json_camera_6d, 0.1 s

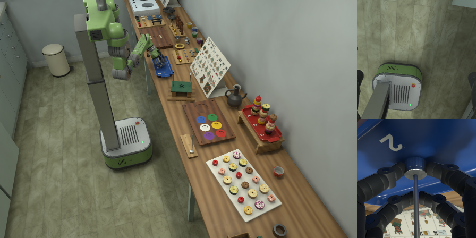R -127 -452 2221, 54 72 44, 36 -67 65, 18, tips 19 -18 147, 18 16 146, -18 6 143, -18 -6 143. L -631 -853 2551, 0 70 71, 93 -27 27, 126, tips 18 74 147, 18 -74 147, -18 -74 147, -18 74 147. Base. Camera 2141, 0 -70 -71
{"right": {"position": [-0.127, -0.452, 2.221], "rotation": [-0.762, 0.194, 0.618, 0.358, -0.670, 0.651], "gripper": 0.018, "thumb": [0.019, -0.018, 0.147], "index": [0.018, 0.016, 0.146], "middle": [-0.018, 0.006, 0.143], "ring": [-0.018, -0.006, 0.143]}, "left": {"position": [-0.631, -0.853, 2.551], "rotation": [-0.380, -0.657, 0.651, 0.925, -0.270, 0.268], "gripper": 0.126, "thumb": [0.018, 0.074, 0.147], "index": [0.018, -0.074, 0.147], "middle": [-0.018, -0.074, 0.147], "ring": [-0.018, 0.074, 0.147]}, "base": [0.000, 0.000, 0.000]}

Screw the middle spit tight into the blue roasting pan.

{"right": {"position": [-0.127, -0.451, 2.218], "rotation": [-0.734, 0.141, 0.664, 0.451, -0.631, 0.632], "gripper": 0.005, "thumb": [0.019, -0.016, 0.146], "index": [0.018, 0.015, 0.146], "middle": [-0.018, 0.006, 0.143], "ring": [-0.018, -0.006, 0.143]}, "left": {"position": [-0.631, -0.853, 2.550], "rotation": [-0.380, -0.657, 0.651, 0.925, -0.270, 0.268], "gripper": 0.126, "thumb": [0.018, 0.074, 0.147], "index": [0.018, -0.074, 0.147], "middle": [-0.018, -0.074, 0.147], "ring": [-0.018, 0.074, 0.147]}, "base": [0.000, 0.000, 0.000]}
